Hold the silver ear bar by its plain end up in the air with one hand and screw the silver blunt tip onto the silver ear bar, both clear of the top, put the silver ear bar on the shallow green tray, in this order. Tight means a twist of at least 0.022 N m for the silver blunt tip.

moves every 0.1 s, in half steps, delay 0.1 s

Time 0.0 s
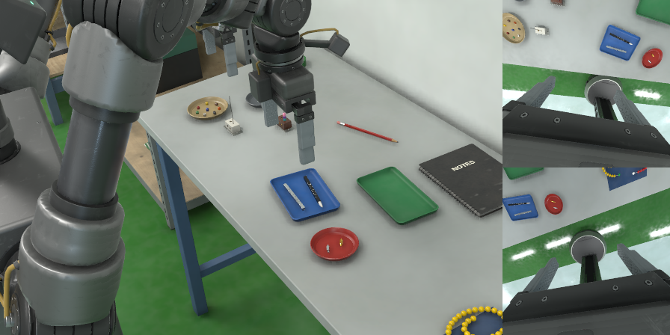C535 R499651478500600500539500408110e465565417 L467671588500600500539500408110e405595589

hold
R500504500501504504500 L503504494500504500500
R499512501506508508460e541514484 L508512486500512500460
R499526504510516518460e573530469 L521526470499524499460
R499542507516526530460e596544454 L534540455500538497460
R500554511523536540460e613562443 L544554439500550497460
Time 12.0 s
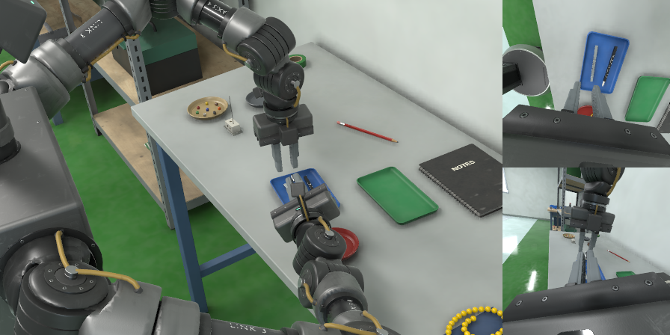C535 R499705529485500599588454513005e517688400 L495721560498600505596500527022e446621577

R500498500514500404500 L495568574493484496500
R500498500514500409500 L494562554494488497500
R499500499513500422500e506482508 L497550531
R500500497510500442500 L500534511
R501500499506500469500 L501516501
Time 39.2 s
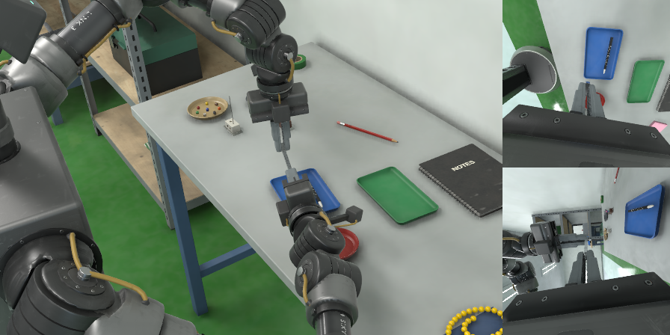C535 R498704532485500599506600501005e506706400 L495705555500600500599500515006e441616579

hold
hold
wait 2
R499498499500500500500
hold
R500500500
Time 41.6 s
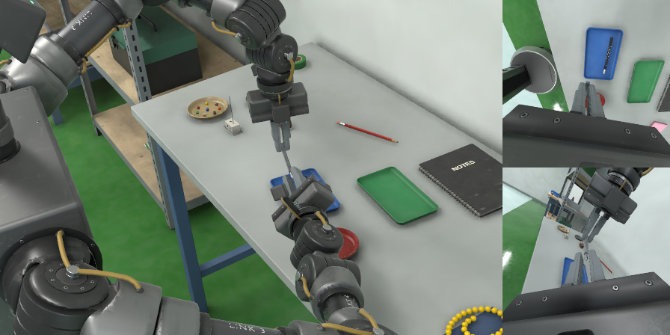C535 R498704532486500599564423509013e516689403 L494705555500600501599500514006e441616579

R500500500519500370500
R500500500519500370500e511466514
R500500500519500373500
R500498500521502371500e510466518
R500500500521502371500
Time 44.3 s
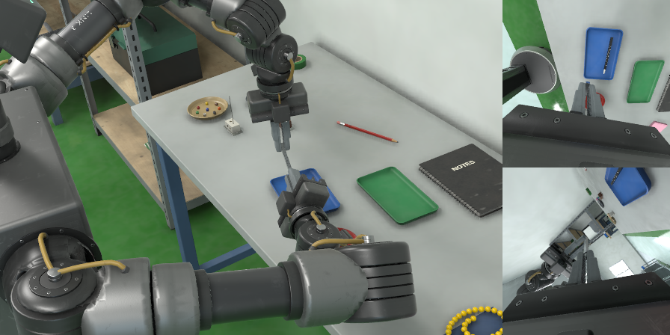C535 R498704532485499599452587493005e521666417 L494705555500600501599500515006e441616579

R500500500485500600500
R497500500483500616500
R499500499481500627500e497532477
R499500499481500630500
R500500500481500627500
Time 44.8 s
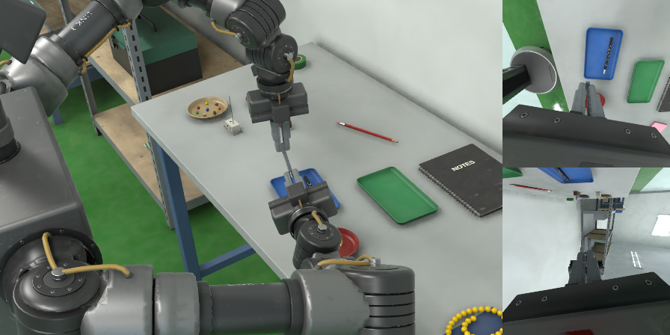C535 R498704532485500599402512486005e521672412 L494705555500600501599500514006e441616579

R499500501481500630500e494532480
R500500500481500630500
R500500500481500627500
R500500500481500627500e493528484
R499500499481498630500
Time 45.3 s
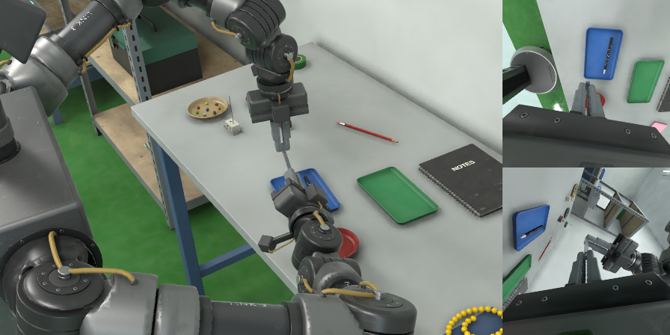C535 R498705532486500599446416492005e519680407 L494705555500600501599500514006e441616579

R499498501482500629500
R499500501481500630500e489532486
R500498500479500629500
R500500500481498627500
R500500500481498630500e487532490
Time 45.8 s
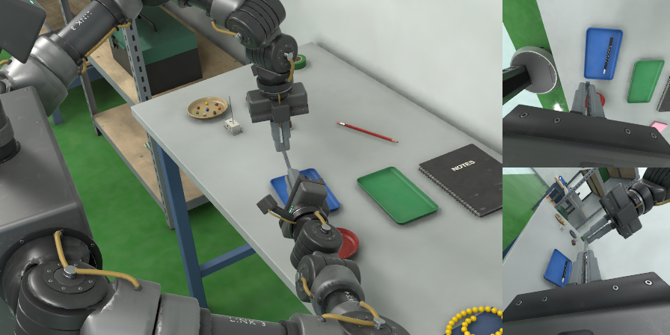C535 R498704532486500599551414507005e517687403 L494705555500600500599500514006e441616579

R499500501481500630500
R500498500481500627500
R499498501481500627500e484532493
R499500501481500627500
R499500501482500629500e484528496
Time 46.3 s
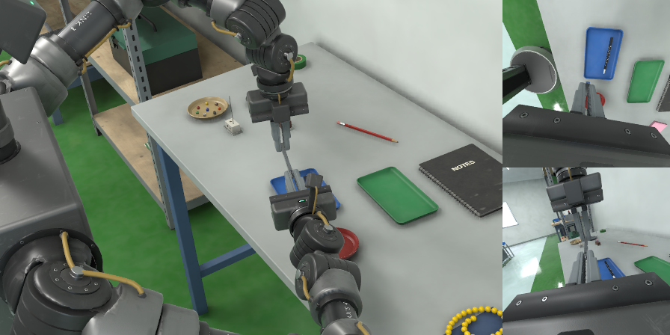C535 R498705532486500599599509514005e513696401 L494705555500600501599500515006e441616579

R500500500482500629500
R500498500482498629500
R500498500482498629500
R499500501481500627500e480530500
R499500501483500613500
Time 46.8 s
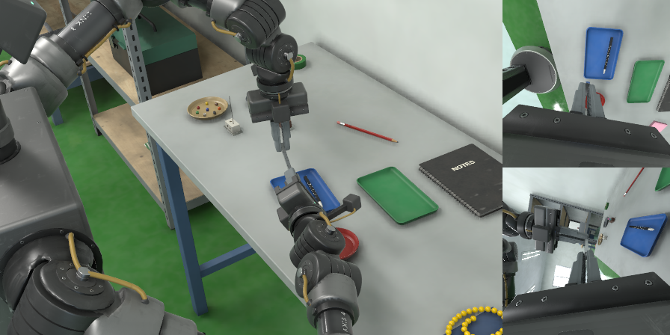C535 R498704532485499599535594506005e508704400 L494705555500600500599500515006e441616579

R500500500486500593510
R500500500493500555508
R500500500496500521500
hold
hold
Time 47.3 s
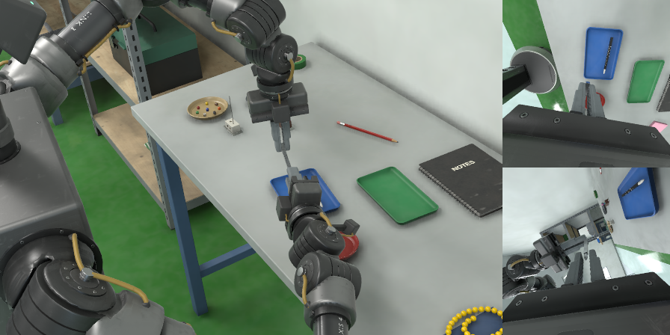C535 R498705532486500599481598497013e505709400 L495705555500600501599500514006e441616579

hold
R500498500506500466500
R500498500513500431500e514480497
R500500500515500400500
R500500500518500383500
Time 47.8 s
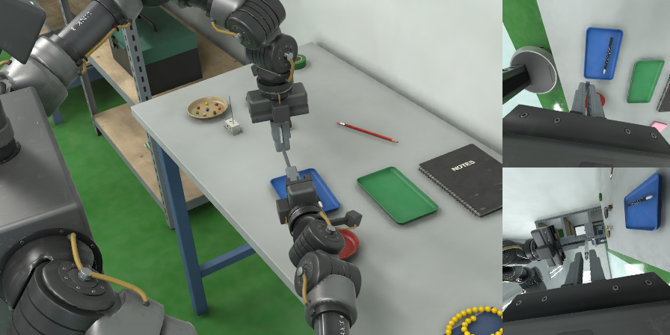C535 R498704532485499599511599502013e506707400 L494705555500600501599500514006e441616579

R500500500519500373500e521468501
R499500499519500373500
R500500500519502370500e521464501
R500500500519502370500
R500500500519500373500
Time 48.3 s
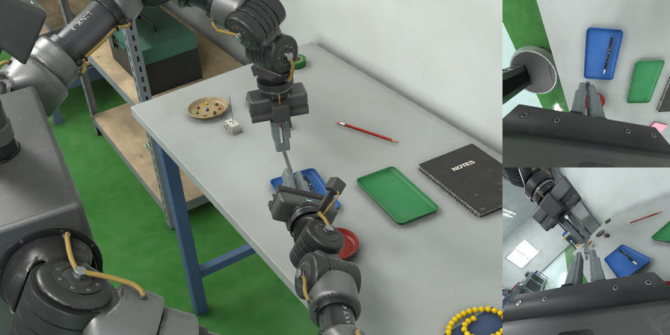C535 R498704532486500599592536514013e511699401 L494705555500600501599500514006e441616579

R499500499519500370500e517466506
R500498500521500371500
R500498500521500371500
R500500500519500370500e516466513
R500500500519502373500
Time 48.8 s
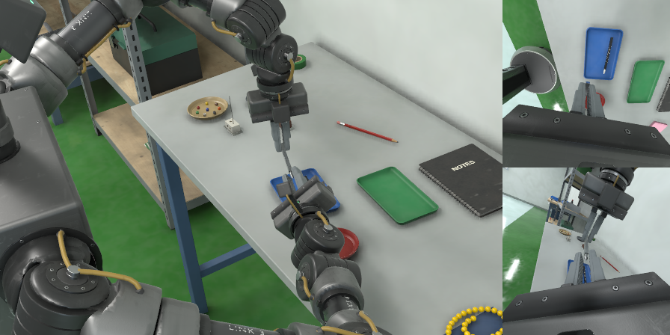C535 R498704532485499599572431510013e515691402 L494705555500600501599500514006e441616579

R500500500519502373500e514466514
R497500500519500373500
R499498499519500370500
R500500500519500373500e510466516
R500502500519502373500
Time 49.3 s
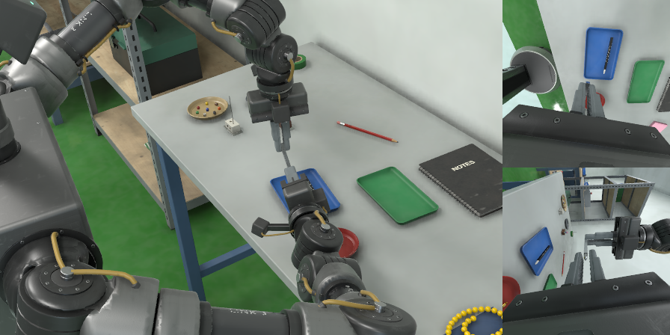C535 R498704532485500599470405495013e518683405 L494705555500600501599500514006e441616579

R500500500521502371500e507468521
R499500501519500370500
R500498500519500373500
R500500500519500373500e506466523
R499500499521500371500
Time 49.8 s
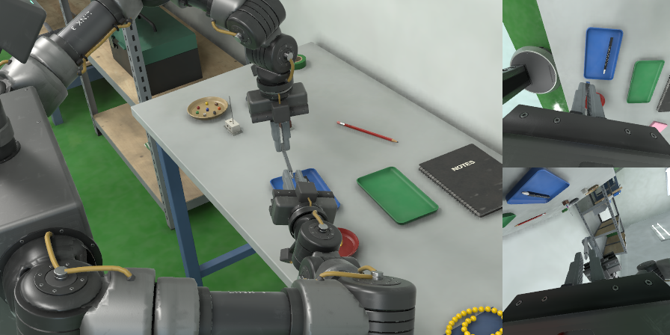C535 R498705532486500599402485486013e520675410 L494705555500600501599500514006e441616579

R500500500519500373500
R499500501519500373500e501470524
R499498501518500388500
R500500500514500409496
R500502500508502443500
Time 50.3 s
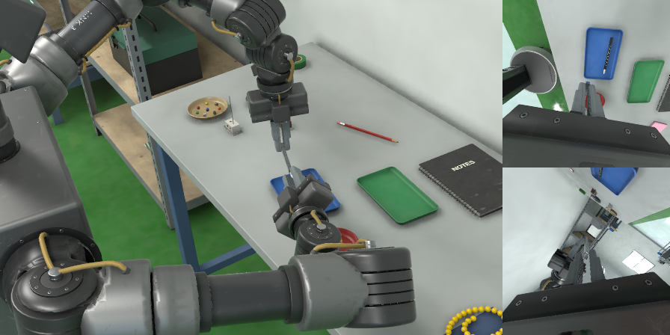C535 R498704532485499599439579491013e521668416 L494705555500600501599500514006e441616579

R500500500
R499500499500500497497
hold
hold
R500498500500500500500
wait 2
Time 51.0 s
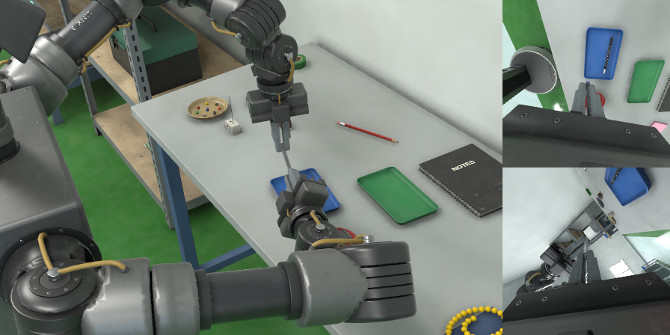C535 R498705532486500599453588493005e521666417 L494705555500600501599500514006e441616579

hold
R500500500496500533500e500504497
R500500500490500569500
R499500499486500602500
R499500499483500616500e499528479
R499500499482500626500
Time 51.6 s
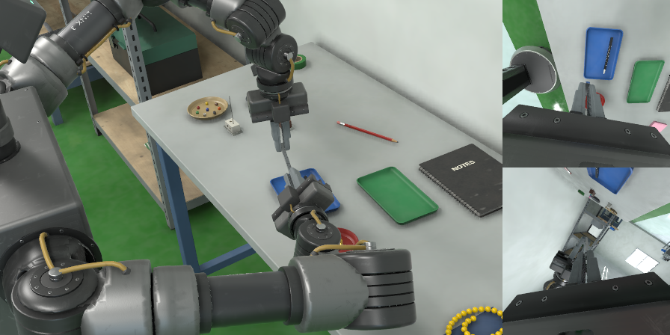C535 R498704533486499599422562489005e521669415 L494705555500600500599500515006e441616579

R500500500481498627500
R500500500481498630500e496532476
R500500500481500630500
R499500499481500630500e494530480
R499500499481500630500
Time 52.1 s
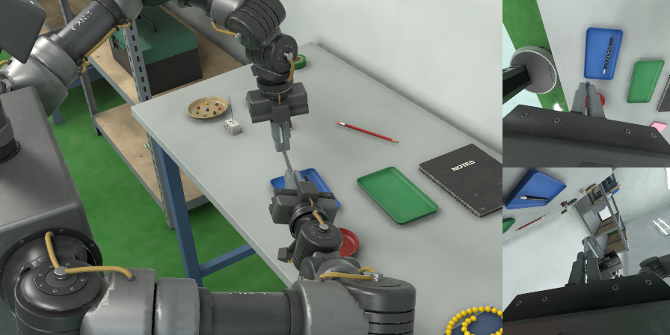C535 R498705533485499599410458486005e520676409 L494705555500600501599500515006e441616579

R499498499479498629500
R500498500481500627500e491528483
R500500500481500630500
R500500500481500627500
R500500500481498627500e489532486
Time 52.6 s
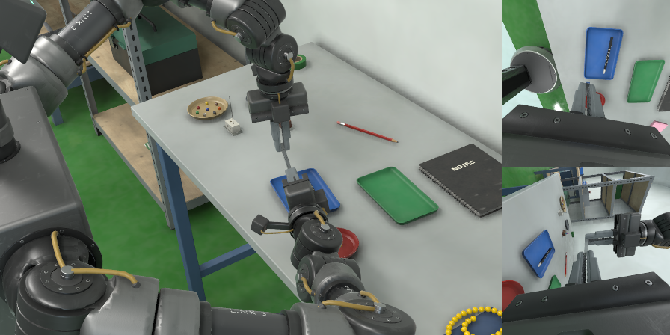C535 R498704533486499599499400499005e518684405 L494705555500600500599500514006e441616579

R499498499481500627500
R499500499481500630500e487530490
R499500499482500629500
R500500500481498627500
R500500500481498627500e486528494
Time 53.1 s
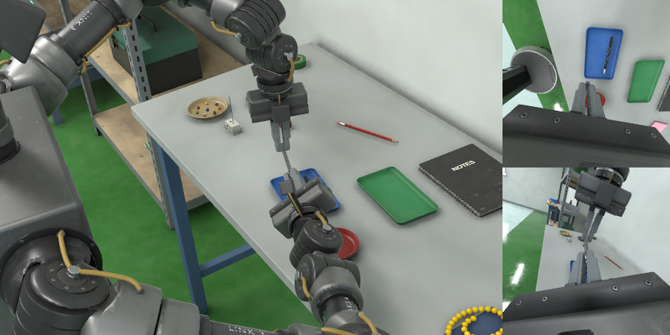C535 R498705532486499599589456512005e514693402 L494705555500600500599500514006e441616579

R500498500481500630500
R500500500481500630500
R499498499481500627500e482532496
R499500499482498629500
R500500500482500629500e482528499
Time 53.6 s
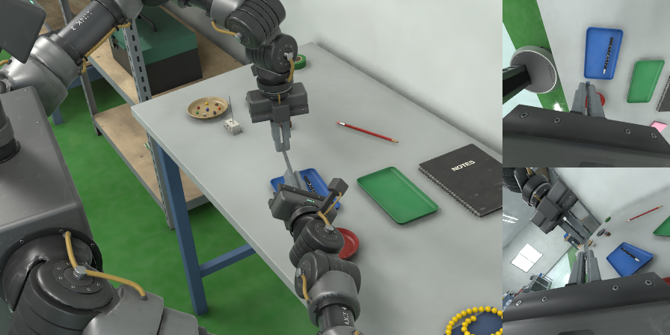C535 R498705533486500599579561512005e510701400 L494705555500600500599500514006e441616579

R500500500481500627500
R500498500482500612500
R499500499488500592510
R500500500493500555508
hold
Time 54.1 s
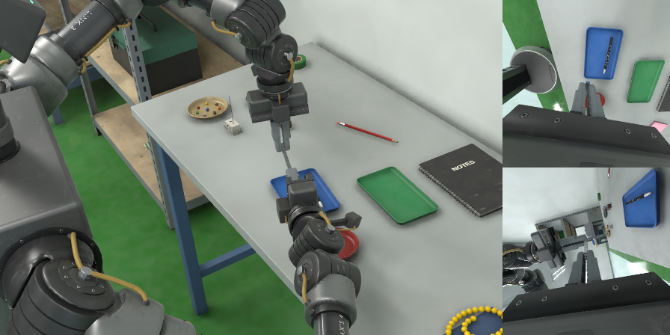C535 R498705533486500599491600499009e505708400 L494705555500600500599500514006e441616579

R500498500
hold
R500500500500500500500
R500500500
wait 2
R499500499506500466500e511486500
R499500499510500431500
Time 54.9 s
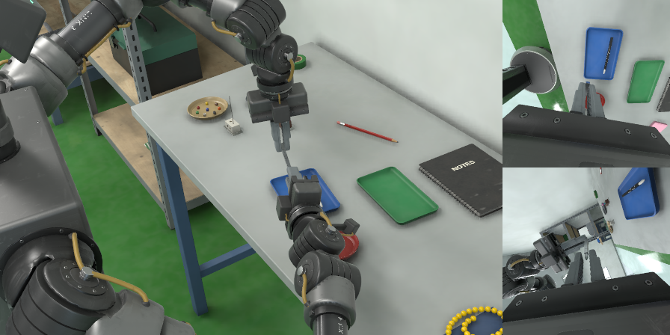C535 R498705533486500599481598498013e505709401 L494705555500600501599500514006e441616579

R500498500517500398500
R500498500517500384500
R500500500518500374500e523466500
R501500499519500370500
R500500500521500368500e521466504
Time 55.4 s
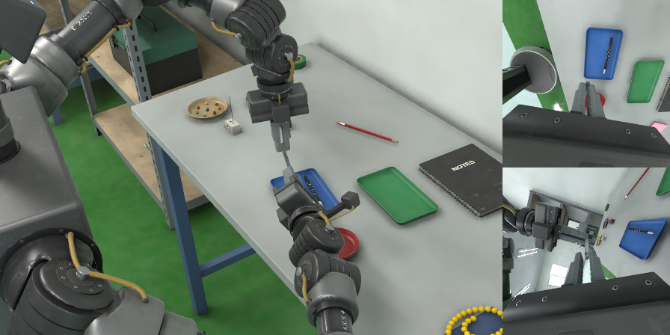C535 R498704533485500599559580509013e509702400 L494705555500600501599500514006e441616579

R500500500521500371500
R500500500519502370500e518466507
R500500500519502370500
R499500499519500370500
R499500499519500373500e516466510
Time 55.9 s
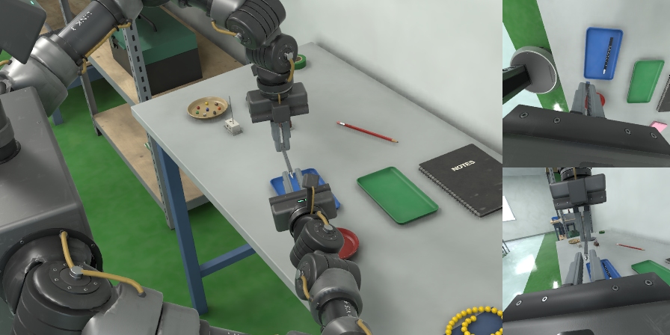C535 R498704532486500599597480514013e514694401 L494705555500600501599500514006e441616579

R500498500519500373500
R499500501521500371500
R499500501519500370500e511470514
R500500500519502373500
R500498500519502373500e513464516
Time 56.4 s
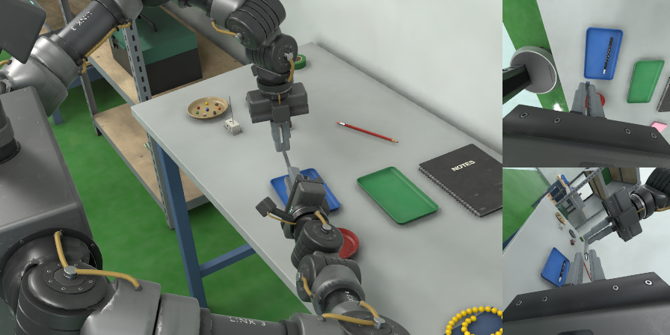C535 R498705533485499599525403503013e517687404 L494705555500600501599500514006e441616579

R499502499519500373500
R500500500519500373500e510464518
R500500500519500370500
R500498500519500370500
R500500500521500371500e506468523
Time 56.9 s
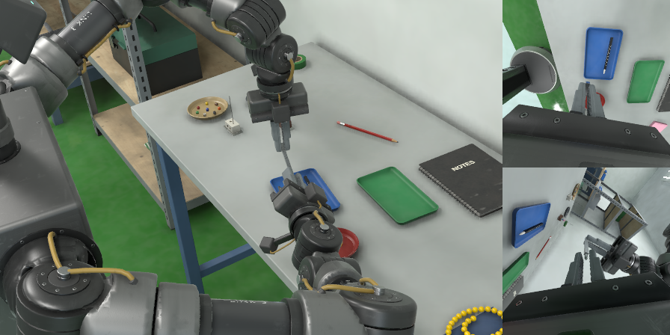C535 R498704532485500599425435489013e520678408 L495705555500600501599500514006e441616579

R500500500519500373500
R499500501521500368500
R500500500519502370500e503470525
R499500499519500375500
R499498499517500387500
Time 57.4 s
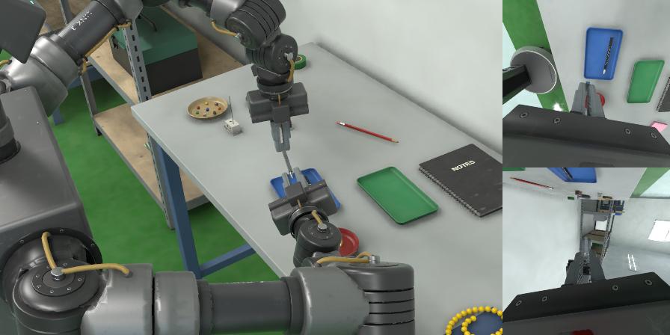C535 R498705532486500599409540487013e521670413 L494705555500600501599500514006e441616579

R500500500514500407496
R499500501508500443500e499486516
hold
R500500500501500496497
hold
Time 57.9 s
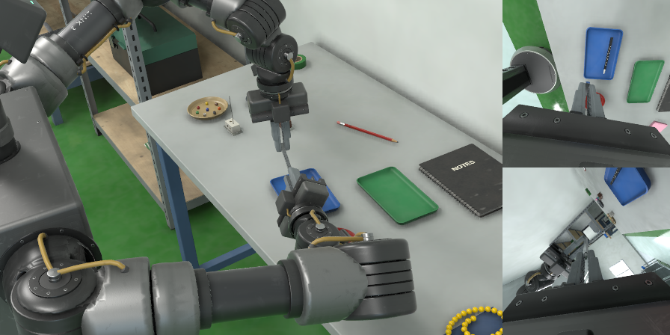C535 R498704533485500599453588493008e521666417 L495705555500600501599500514006e441616579

hold
hold
hold
R500500500494500534500
R500500500489500568500
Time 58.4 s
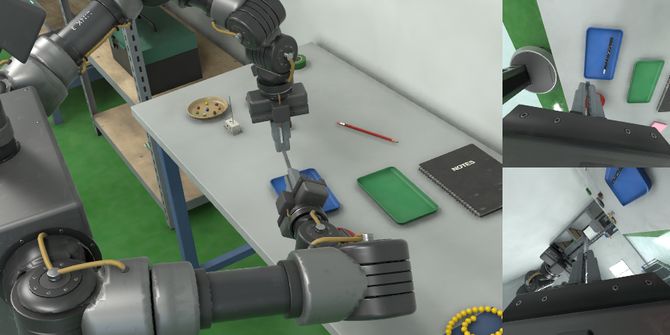C535 R498705533485499599452587493005e521666417 L494705555500600501599500515006e441616579

R500500497485500600500e500520483
R500500497482500617500
R499500499481500627500
R500500500481500627500
R499500499481500630500e496532479
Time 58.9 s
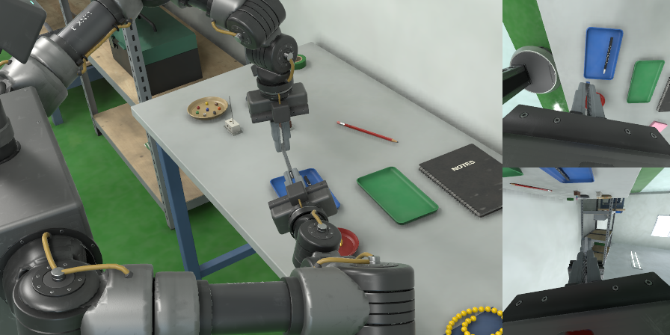C535 R498704533486500599402513486005e521671413 L494705555500600501599500514006e441616579

R499500499481500630500
R499500499482500629500 L500498500
R499500499481498627500e493530482
R499500499481498627500
R500500500481498627500
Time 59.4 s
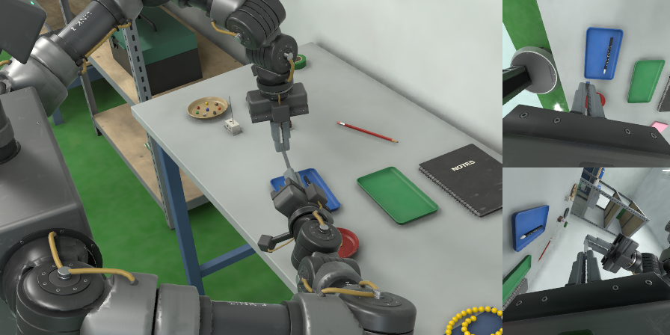C535 R498704533485499599446416492005e519680407 L494705555500600501599500514006e441616579

R499500499479500629500e490532484
R499500499479500629500
R499498499481500627500e490528487
R500500500482498629500
R500498500482498629500e487530490
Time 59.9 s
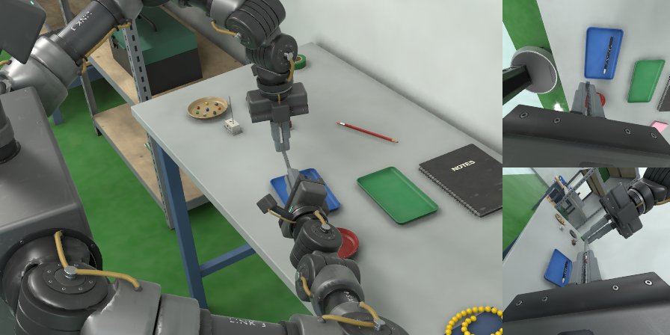C535 R498705533486500599551414507005e517688404 L494705555500600500599500514006e441616579

R500500500481500630500
R499498499479500629500e486528492
R499500499481500627500
R499498499482500626500e484530493
R500500500482500629500
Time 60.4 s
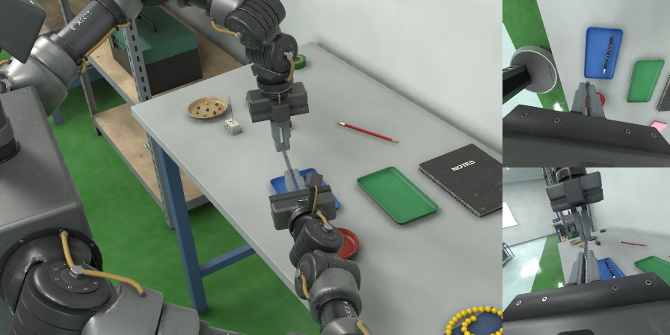C535 R498705533486500599599509514005e513696401 L494705555500600500599500514006e441616579

R500498500482498629500
R500498500482498629500e482530496
R500500500481500630500
R500500500481500625500
R500500500483500613500e482526499
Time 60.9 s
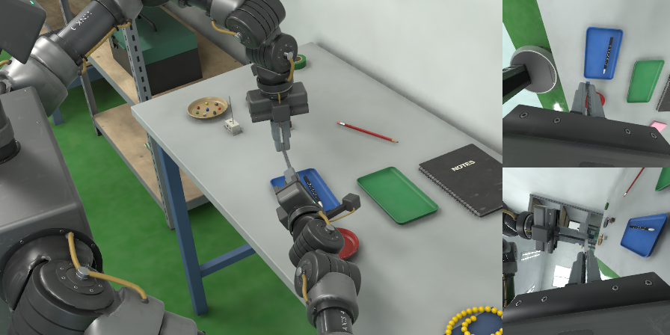C535 R498704533486500599535593505005e508704400 L494705555500600500599500515006e441616579

R501500499486500593510
R501500499492500557508
R500500500497500523500
hold
hold
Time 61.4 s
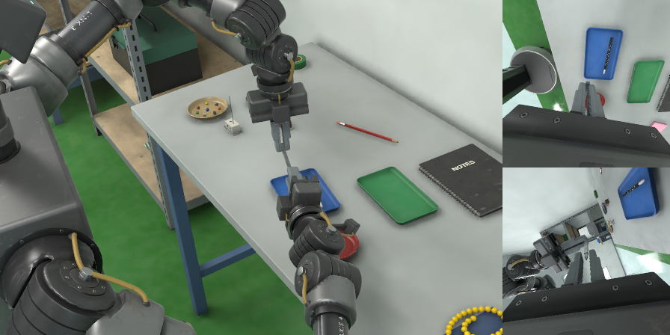C535 R498705533486499599481598498013e505708401 L494705555500600501599500515006e441616579

hold
R499500499506500466500
R499500499510500431500
R500498500515500400500e521472499
R500500500518500383500
R501500499519500373500
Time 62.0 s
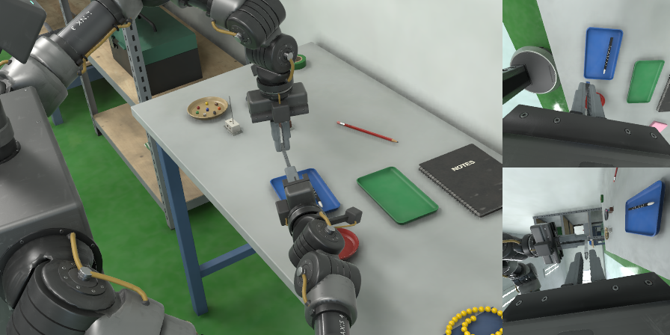C535 R498704533485499599520598504013e507706400 L494705555500600501599500514006e441616579

R501500499519502370500e521466501
R500498500519502370500
R499500501519500373500
R497500500519500373500e517466506
R500500500519500373500
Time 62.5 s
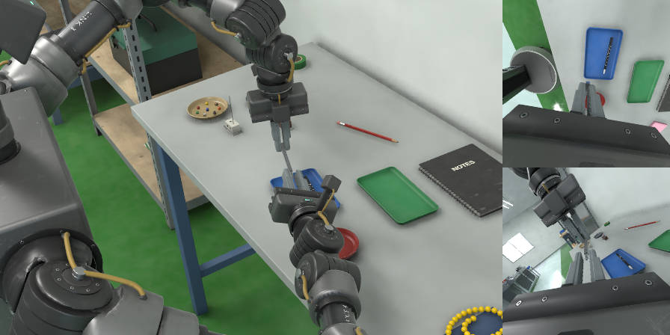C535 R498704533485499599596525514013e512698401 L494705555500600501599500514006e441616579

R500500500519502370500
R500500500519502370500e516468510
R499500499521500371500
R500498500519500370500
R500500500519500370500e513466513
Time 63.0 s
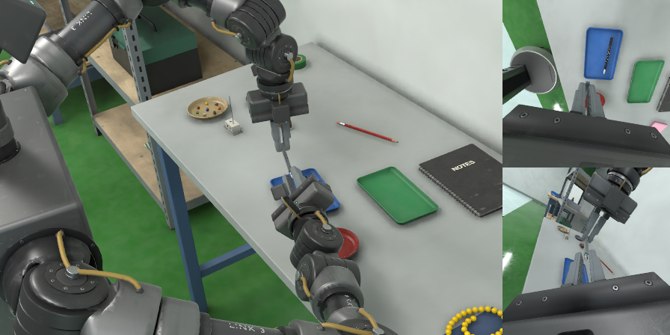C535 R498704533485499599564424509013e516689403 L494705555500600501599500514006e441616579

R500498500519500373500
R500500500521500371500e511466517
R499502499519502370500
R500500500519502370500e510466518
R499500501519500373500
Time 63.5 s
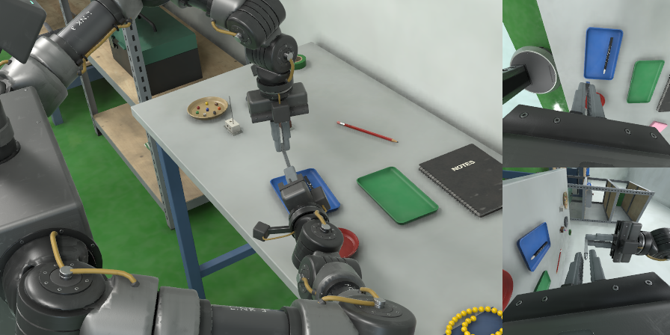C535 R498705532485500599459409494013e519681406 L494705555500600501599500514006e441616579

R499498501519500373500e507466521
R499500499519500373500
R499498499519500370500e506466523
R500500500519500373500
R500500500521500371500e503468525
